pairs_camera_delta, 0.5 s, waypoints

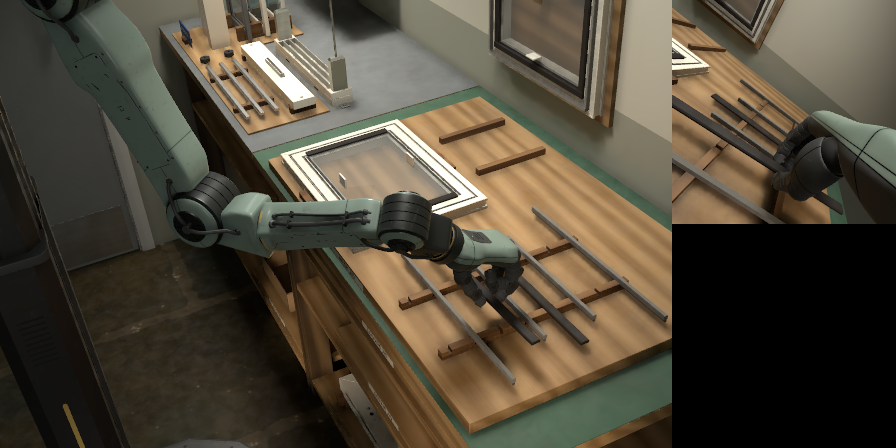R 251 113 1352, 22 77 60, 89 -40 19, 11, tips 19 40 149, 31 70 150, 9 71 150, -13 49 71. Base. Camera 979, -10 -81 -57

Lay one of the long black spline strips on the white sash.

position x=-5 y=-15 z=-4 rotation rx=-1.1 ry=-1.3 rz=+2.0 grip=-11 thumb thumb_x=+1 thumb_y=+13 thumb_z=-3 index index_x=-1 index_y=-6 index_z=-2 middle middle_x=-1 middle_y=-5 middle_z=-3 ring ring_x=+0 ring_y=+3 ring_z=-3 | base forward=+0 left=+0 turn_left=+0.0
